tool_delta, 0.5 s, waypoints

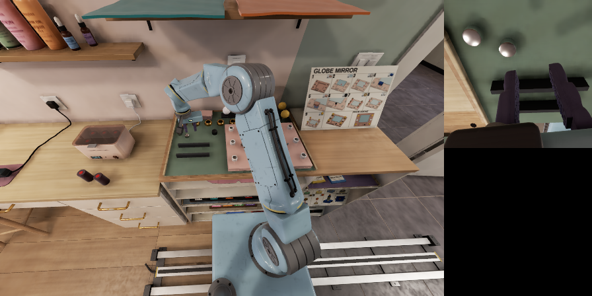R -166 506 513, 0 100 0, 98 0 20, 31. Base. Camera 577, 0 79 62, 100 0 0

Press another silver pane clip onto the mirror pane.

R504478510501500499500 B500500500
